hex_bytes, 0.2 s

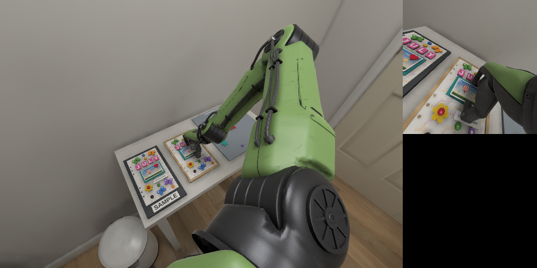R -43 600 441, -8 99 -8, -55 2 83, 28, tips 16 18 107, 16 77 108, 6 45 63, -10 43 57. Base. Head -51 48. Camera 607, 0 75 67, 100 0 0

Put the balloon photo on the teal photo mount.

800800800800800800AA17FF7F280C7FC80E80D8007F98168007F9814800800800800800
